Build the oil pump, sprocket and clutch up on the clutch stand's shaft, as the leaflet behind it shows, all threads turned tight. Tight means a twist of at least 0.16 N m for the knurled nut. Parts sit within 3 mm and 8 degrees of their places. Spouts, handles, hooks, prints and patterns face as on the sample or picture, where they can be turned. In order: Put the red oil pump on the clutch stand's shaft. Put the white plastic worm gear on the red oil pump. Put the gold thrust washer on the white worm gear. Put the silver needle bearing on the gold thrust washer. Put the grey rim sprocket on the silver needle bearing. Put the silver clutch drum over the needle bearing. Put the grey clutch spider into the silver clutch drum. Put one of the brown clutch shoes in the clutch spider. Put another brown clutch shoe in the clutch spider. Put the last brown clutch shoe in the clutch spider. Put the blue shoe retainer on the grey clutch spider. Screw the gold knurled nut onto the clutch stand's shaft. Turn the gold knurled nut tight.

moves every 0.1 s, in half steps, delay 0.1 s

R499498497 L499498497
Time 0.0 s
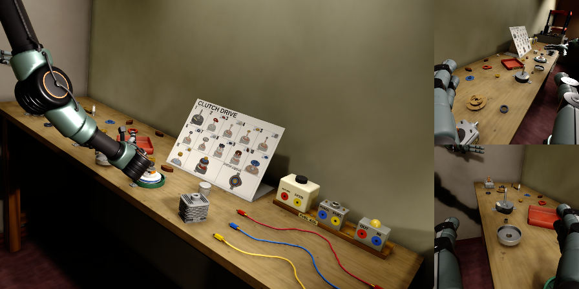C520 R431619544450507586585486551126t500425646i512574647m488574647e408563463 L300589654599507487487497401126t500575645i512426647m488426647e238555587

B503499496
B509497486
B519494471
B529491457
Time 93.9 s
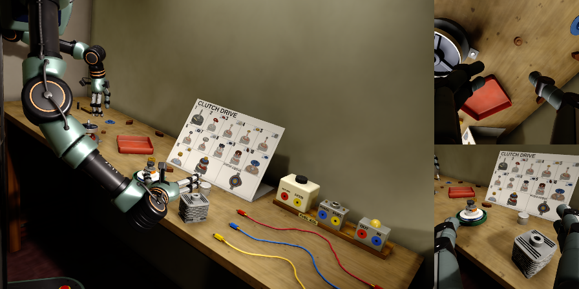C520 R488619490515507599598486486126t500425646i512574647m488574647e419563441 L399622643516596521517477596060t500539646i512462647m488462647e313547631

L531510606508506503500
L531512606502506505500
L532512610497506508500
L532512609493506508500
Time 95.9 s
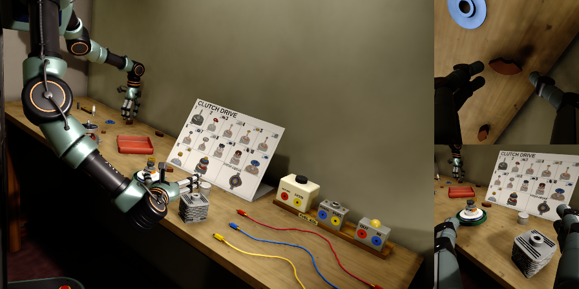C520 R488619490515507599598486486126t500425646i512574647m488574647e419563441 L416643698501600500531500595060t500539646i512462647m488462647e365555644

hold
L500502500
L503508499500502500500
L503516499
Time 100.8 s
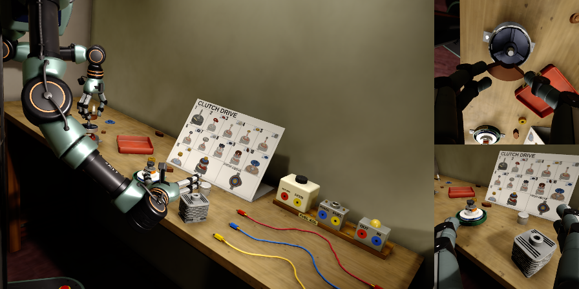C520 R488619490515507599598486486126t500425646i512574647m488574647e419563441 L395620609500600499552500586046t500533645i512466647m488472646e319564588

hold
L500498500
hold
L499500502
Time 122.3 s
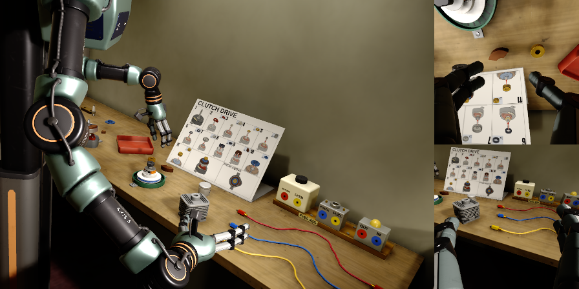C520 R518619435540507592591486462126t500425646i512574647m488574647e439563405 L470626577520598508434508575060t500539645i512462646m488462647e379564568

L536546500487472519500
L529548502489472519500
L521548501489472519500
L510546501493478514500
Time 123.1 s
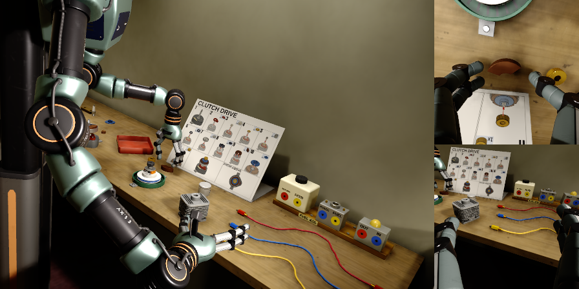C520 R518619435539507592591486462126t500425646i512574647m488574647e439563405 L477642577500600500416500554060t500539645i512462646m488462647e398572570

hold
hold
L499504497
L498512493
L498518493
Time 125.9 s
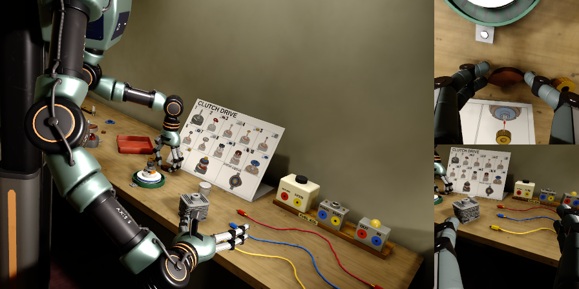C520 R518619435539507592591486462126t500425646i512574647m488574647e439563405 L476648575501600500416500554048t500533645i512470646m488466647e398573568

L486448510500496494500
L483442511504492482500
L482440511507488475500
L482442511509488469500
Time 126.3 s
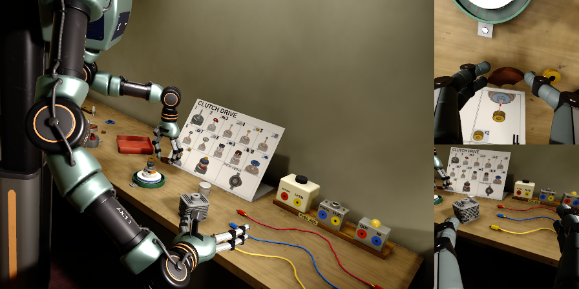C520 R518619435539507592591486462126t500425646i512574647m488574647e439563405 L474637577509600503414506551047t500533645i512471646m488466647e388569570

L482442511507486467500
L484444509507486467500
L484446509506486464500
L484452509506488464500
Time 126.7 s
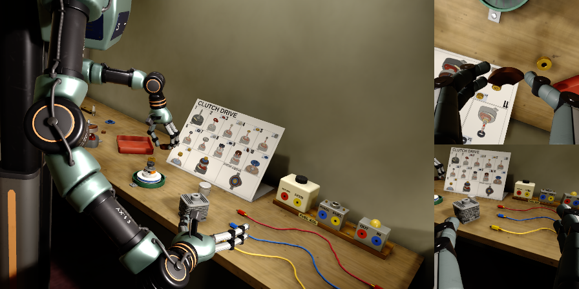C520 R518619435539507592591486462126t500425646i512574647m488574647e439563405 L471625579531594510413524543047t500533645i512471646m488466647e372560571

L487454508504490470500
L489456507502492477500
L491466507489474482500
L494484504467438484500
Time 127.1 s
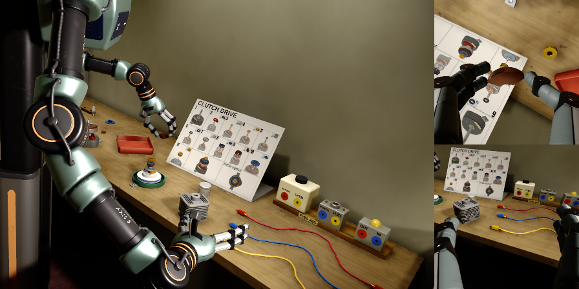C520 R517619435539507592591486462126t500425646i512574647m488574647e439563405 L469615581549586515416541537047t500533645i512471646m488466647e362551573

L497496503451412483500
L500500500445402483500
L500500500443400482500
L499500502443402482500
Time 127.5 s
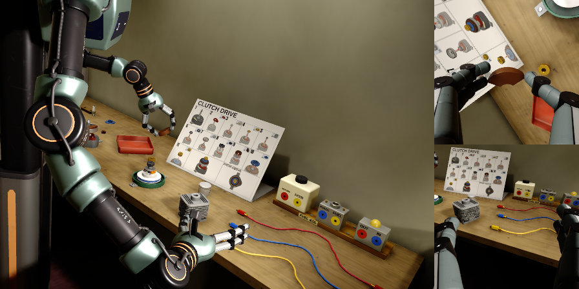C520 R518619435539507592591486462126t500425646i512574647m488574647e439563405 L469614581549585516421552467047t500533645i512471646m488466647e362551571

L499500502454424486500
L499498502477462492500
L497498501494490498500
hold
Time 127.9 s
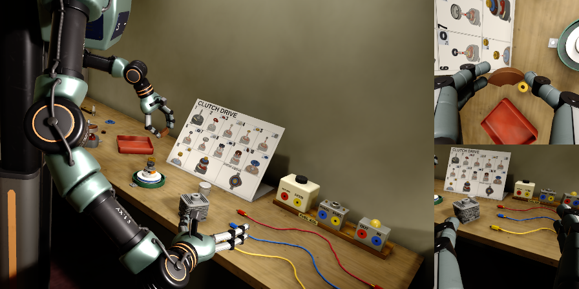C520 R518619435539507592591486462126t500425646i512574647m488574647e439563405 L469614581550585516449543426047t500533645i512471646m488466647e362551572

L498500499500500500500
hold
L499498502
hold
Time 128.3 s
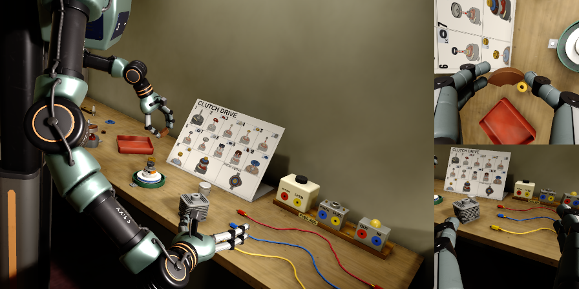C520 R518619435539507592591486462126t500425646i512574647m488574647e439563405 L469615581549585516449543425047t500533645i512471646m488466647e362551572

hold
hold
B500500501
B495505509
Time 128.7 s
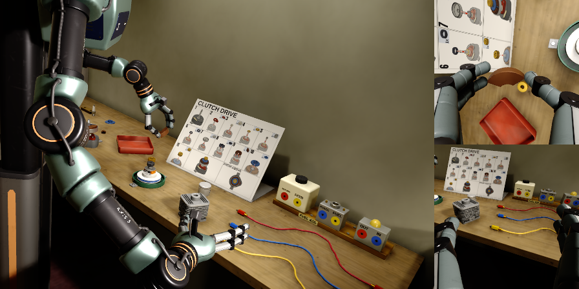C520 R518619435539507592591486462126t500425646i512574647m488574647e439563405 L469614581549585516449543425047t500533645i512471646m488466647e362551572

B486513524
B475522541
B466530555
B459535565
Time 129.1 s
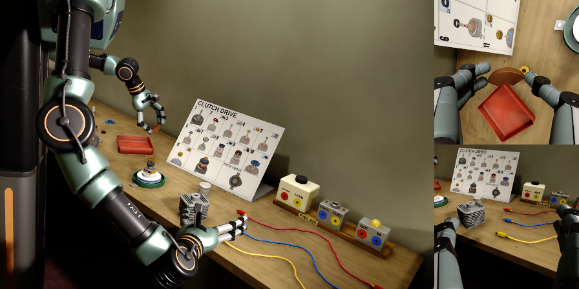C520 R516620454529507595595486472126t500425646i512574647m488574647e439563416 L451614593547586521457543420047t500533645i512471646m488466647e344550575

B458536568
B459535567
B464531560
B470525550
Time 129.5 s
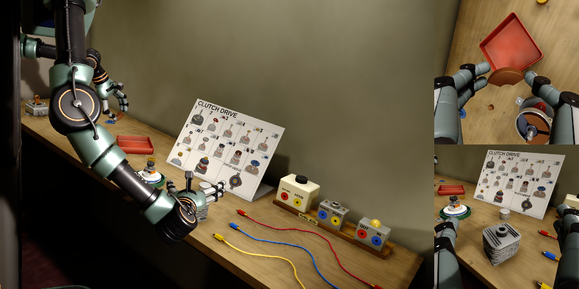C520 R502618488511507599598485490126t500425646i512574647m488574647e437563436 L412615613543585529474543414047t500533645i512471646m488466647e313551573

B478518536
B490509518
hold
hold
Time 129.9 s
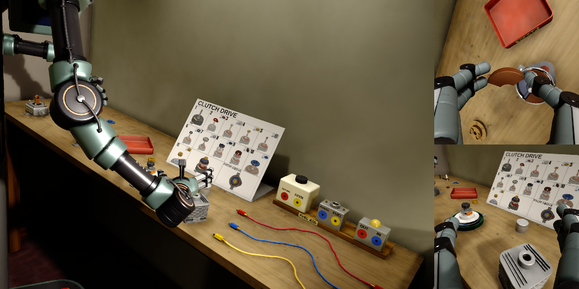C520 R496618499504507600599485497126t500425646i512574647m488574647e435563443 L398614617541585532480543412047t500533645i512471646m488466647e303551570

hold
hold
hold
hold
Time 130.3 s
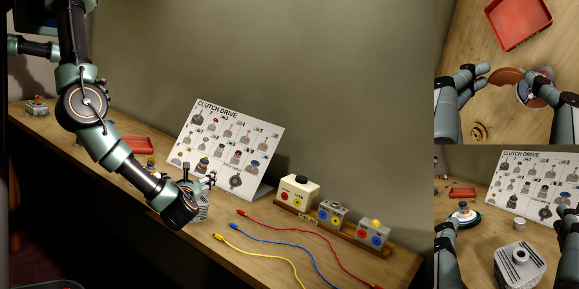C520 R499619498504507600599486497126t500425646i512574647m488574647e436563442 L401614617540586532479543412047t500533645i512471646m488466647e303551570

hold
hold
hold
L499500502489494509500
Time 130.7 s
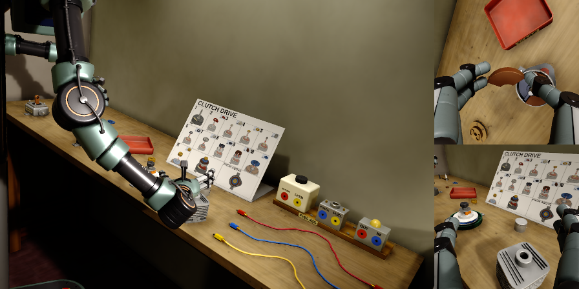C520 R498619498504507600599486497126t500425646i512574647m488574647e435563442 L400614617541585532479543412047t500533645i512471646m488466647e303551570

L494502504479488518500
L491504507473484522500
L491506507473484522500
L489506507474484525500
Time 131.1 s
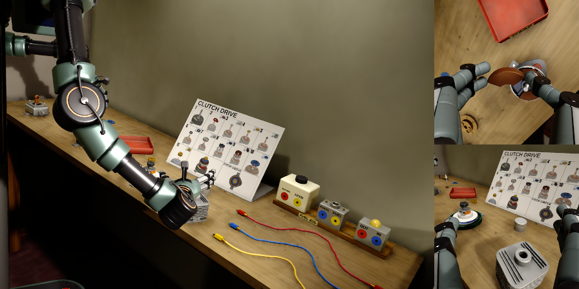C520 R498619498504507600599486497126t500425646i512574647m488574647e435563442 L398616618525595520484524404047t500533645i512471646m488466647e307556584

L487506506476484526500
L487508506476484526500
L485508506477484524500
L480512508483488519500
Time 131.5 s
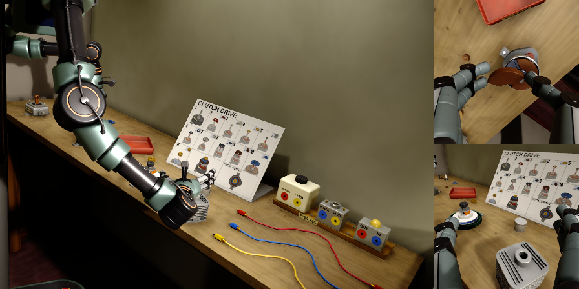C520 R498619498504507600599486497126t500425646i512574647m488574647e435563442 L395618618506600505493505400047t500533645i512471646m488466647e315561597

L476514509489484513500
L481510506494450506500
L491504501497410501500
L496500499500390500500
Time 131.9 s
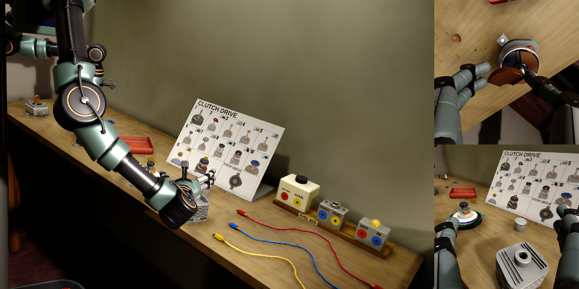C520 R498619498504507600599486497126t500425646i512574647m488574647e435563442 L392620620500600500528500404047t500533645i512471646m488466647e315559602

L499498497502386501500
L498498499502386501500
L500498500501394498500
L497498501501430498500
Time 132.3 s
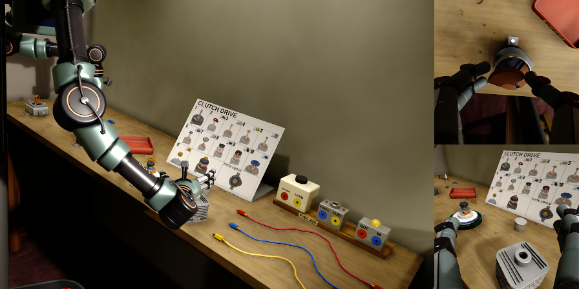C520 R498619498504507600599486497126t500425646i512574647m488574647e435563442 L392620619500600500589500454047t500533645i512471646m488466647e315560602

hold
L498498499
hold
L500502500
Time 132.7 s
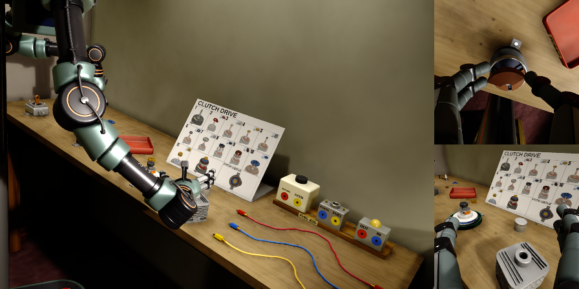C520 R498619498504507600599486497126t500425646i512574647m488574647e435563442 L392620619500600500593500464047t500533645i512471646m488466647e315559602

L501518498
L499534496
L499530497
L498518499500502500500
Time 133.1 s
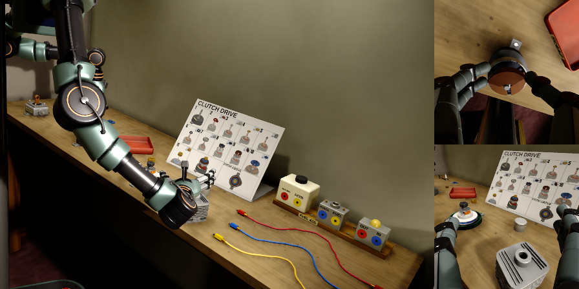C520 R498619498504507600599486497126t500425646i512574647m488574647e435563442 L392625619500600500593500464047t500533645i512471646m488466647e316562597

hold
hold
hold
L497502501
L497504501500498500500
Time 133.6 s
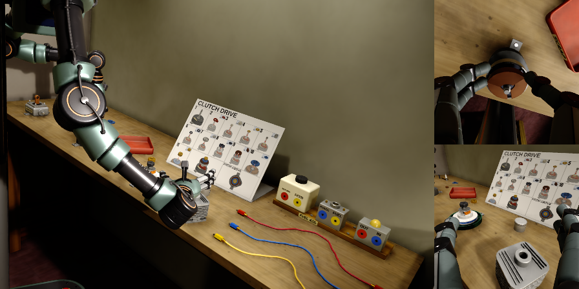C520 R498619498504507600599486497126t500425646i512574647m488574647e435563442 L392626619500600500593500463047t500533645i512471646m488466647e316562597

L497506501
L498508499
L498510499
L498512499
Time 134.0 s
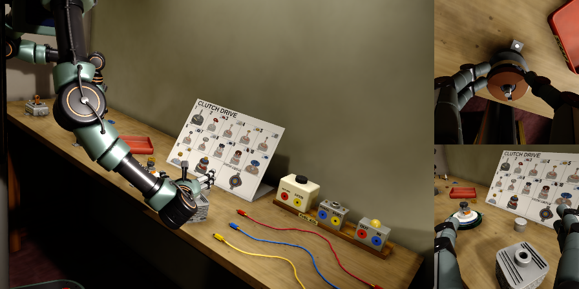C520 R498619498504507600599486497126t500425646i512574647m488574647e435563442 L392628619500600500593500464047t500533645i512471646m488466647e317562596

L498512499
L498510499
hold
hold
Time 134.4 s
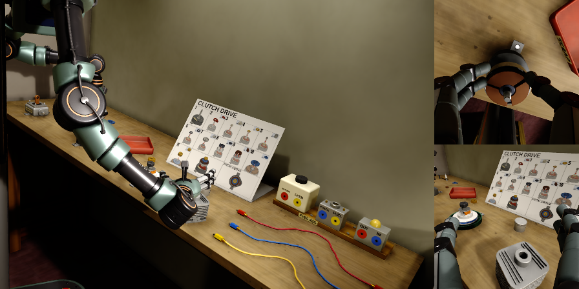C520 R498619498504507600599486497126t500425646i512574647m488574647e435563442 L392630619500600500593500464047t500533645i512471646m488466646e317563595

hold
L498500499
L497500501
hold
hold
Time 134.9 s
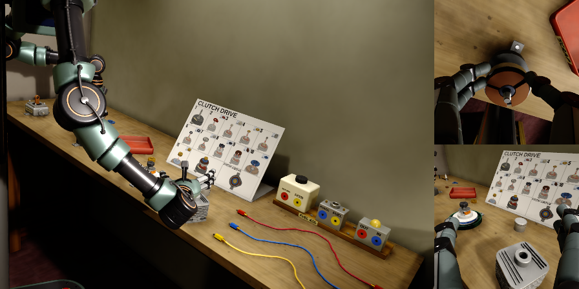C520 R498619498504507600599486497126t500425646i512574647m488574647e435563442 L392630620500600500593500464047t500533645i512471646m488466646e317563595

hold
Lt500498500m500503500
L498500499t500501500m500501500
Lt500502500i500498500m500498500
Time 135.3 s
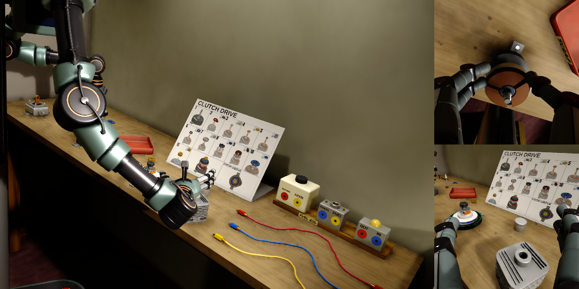C520 R498619498504507600599486497126t500425646i512574647m488574647e435563442 L392630620500600500593500464048t500534645i512471646m488466646e317563595

Lt500503500i500497500m500497500
Li500496500m500496500
Li500494500m500498500
Lt500501500m500500501
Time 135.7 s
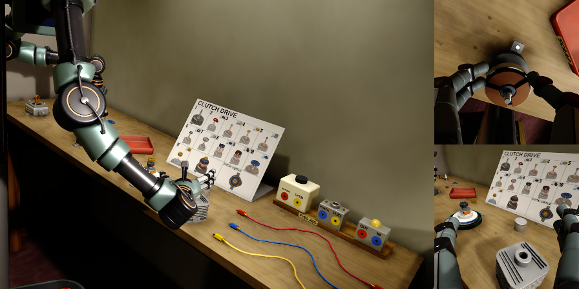C520 R498619498504507600599486497126t500425646i512574647m488574647e435563442 L392631619500600500593500464054t500536645i512467646m488463646e317563595

Lm500501500
hold
hold
L499490502
L500480500
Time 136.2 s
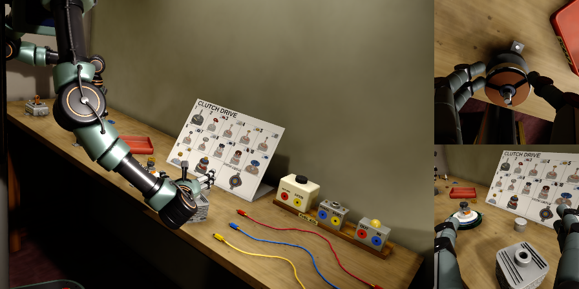C520 R498619498504507600599486497126t500425646i512574647m488574647e435563442 L392630620500600500593500464056t500537645i512464646m488464646e317563595

L498462499
L498450499
L498462499
L498484499
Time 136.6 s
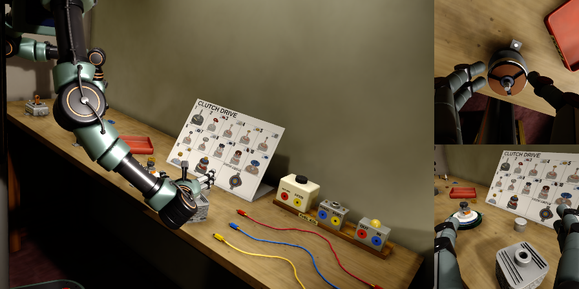C520 R498619498504507600599486497126t500425646i512574647m488574647e435563442 L393622620500600500593500464056t500537645i512464646m488464646e316561600

hold
hold
Lt500501500
Lt500506502i500494502m500494502
Lt500518503i500482503m500482503
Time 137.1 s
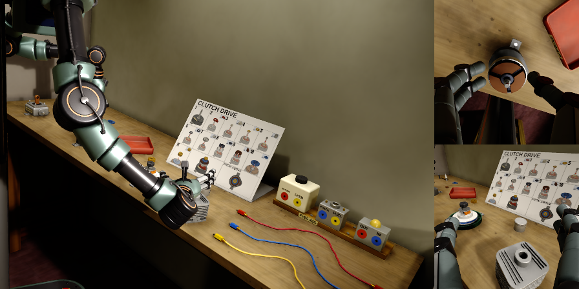C520 R498619498504507600599486497126t500425646i512574647m488574647e435563442 L392622619500600500593500464058t500538646i512463647m488463647e315560600

Lt500528502i500475502m500475502
Lt500531498i500469498m500469498
Lt500521497
Lt500512497
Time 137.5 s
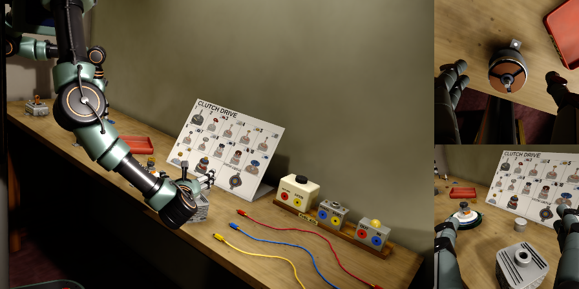C520 R498619498504507600599486497126t500425646i512574647m488574647e435563442 L392622620500600500593500464123t500571647i512431648m488431648e315560600

Lt500505499i500495499m500495499
hold
hold
L495498526508500494500t500491500i500508500m500508500
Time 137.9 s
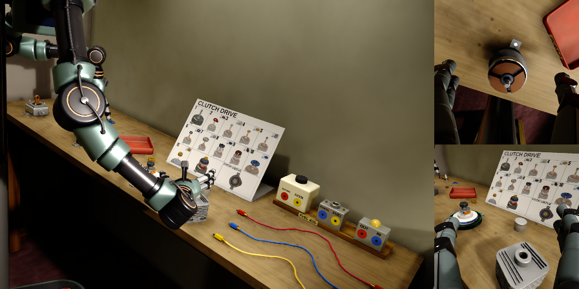C520 R498619498504507600599486497126t500425646i512574647m488574647e435563442 L393622620500600500593500464126t500576645i512426647m488426647e315560600

L496496554515502488500t500487500i500512500m500512500
L497498582517502489500i500511500m500511500
L498500599516500491500t500491499i500510499m500510499
L500504610515500493500t500493500i500511500m500511500
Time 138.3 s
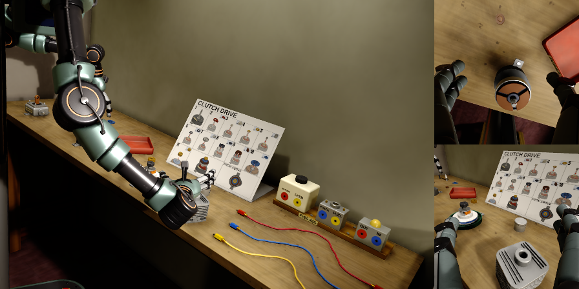C520 R498619498504507600599486497126t500425646i512574647m488574647e435563442 L392621635507599511593498464106t500562646i512439647m488439647e311550618

L502508611514500496500t500494500i500511500m500511500
L505510609509498499500t500494500i500512500m500512500
L503512609506498502500t500493500i500511498m500511498
L502514611501500503500t500493500i500512493m500511493
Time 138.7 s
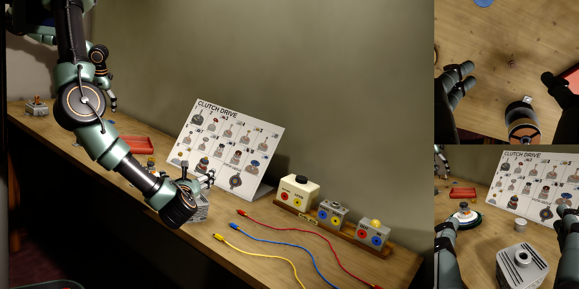C520 R498619499504507600599486497126t500425646i512574647m488574647e435563442 L393624659507598518593499464083t500554646i512453646m488454646e315542632

L501518608497500503500t500492500i500512487m500512487
L500526610492500506500t500492498i500512486m500512486
L502538604489500507500t500491494i500511490m500511490
L502554585485500506500t500491491i500510496m500511496
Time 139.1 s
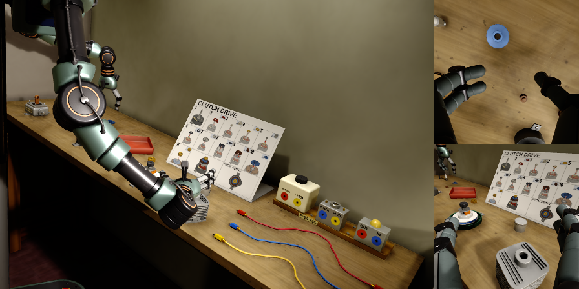C520 R498619499504507600599486497126t500425646i512574647m488574647e435563442 L393630682504599512593501464057t500544644i512469632m488469632e326547636

L501566564485500506500t500490488i500510499m500510499
L500568538487500506500t500489489i500505500m500505500
L499566516488500504500t500491493i500504500m500504500
L497544501492500504500t500493497
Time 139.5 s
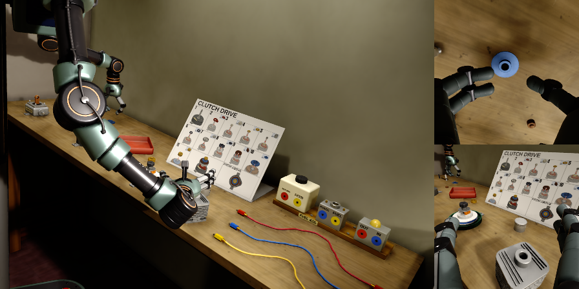C520 R498619499504507600599486497126t500425646i512574647m488574647e435563442 L394644692501600501593500464036t500531630i512478631m488478631e345556635

L497516497t500494499
L497502497t500495500
Lt500496499m500501499
L498498499t500499500
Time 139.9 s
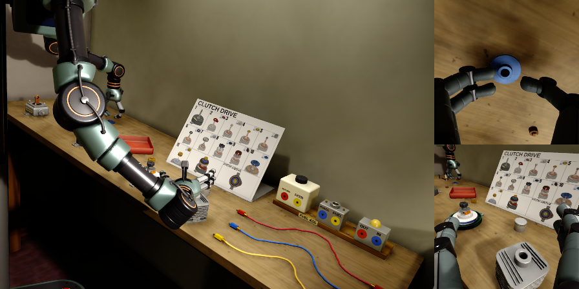C520 R498619498504507600599486497126t500425646i512574647m488574647e435563442 L394646691500600500593500464028t500524629i512479631m488479631e347557635

L498502499t500499499i500501499
L499510497t500499500i500500499
L499518497i500501500
L498524499t500498501i500500501m500499501
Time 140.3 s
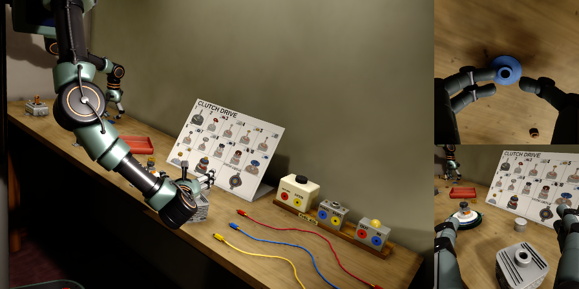C520 R498619498504507600599486497126t500425646i512574647m488574647e435563442 L394649691499600500593501464027t500523629i512479630m488480630e349557634

L500524500
L499520497t500499500
L499510497
L499504497
